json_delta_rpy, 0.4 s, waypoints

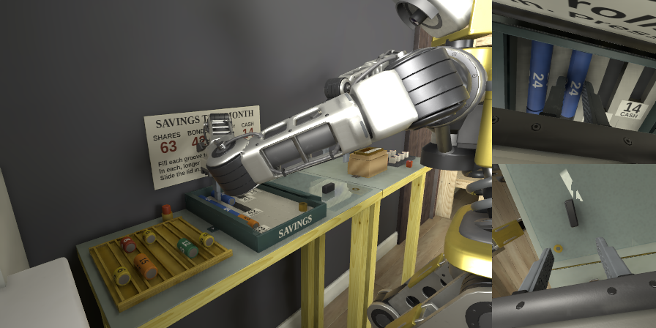R 336 -127 914, 0 0 -100, 100 -10 0, 61. L 541 178 837, 8 -2 -100, -12 -99 1, 24. Base. Camera -47 671 1125, 68 -69 -25, -72 -69 -5

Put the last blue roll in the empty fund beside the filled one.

{"right": {"position": {"x": -0.2, "y": 0.0, "z": 0.1}}, "left": {"position": {"x": -0.4, "y": 0.2, "z": -2.2}, "rotation": {"roll": 0.0, "pitch": -0.1, "yaw": 0.0}, "grip": 0.36}, "base": {"forward": -0.2, "left": 0.0, "turn_left": 0.0}}
